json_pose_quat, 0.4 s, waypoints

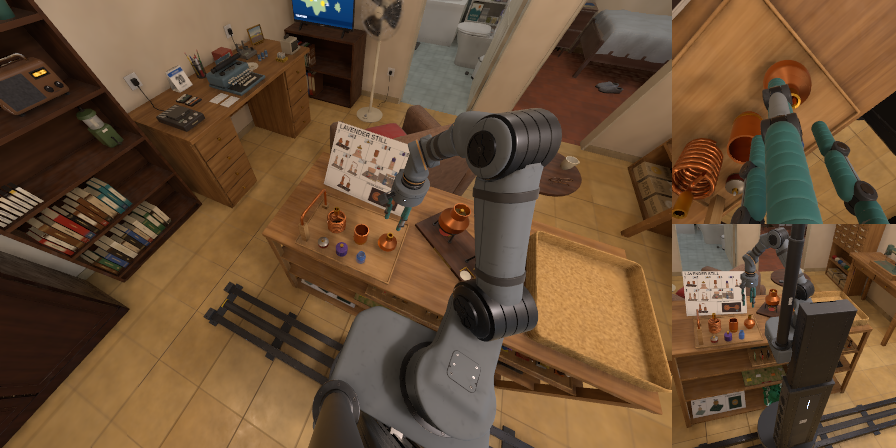R 499 191 986, 1 0 -100, 0 -100 0, 54. Base. Camera 2 197 1660, 48 23 -85, 43 -90 0
{"arm": {"position": [0.499, 0.191, 0.986], "rotation": [0.000, 1.000, -0.001, 0.003], "gripper": 0.054}, "base": [0.000, 0.000, 0.000]}

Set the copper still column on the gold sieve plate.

{"arm": {"position": [0.465, 0.300, 0.918], "rotation": [0.001, 1.000, -0.001, 0.002], "gripper": 0.082}}
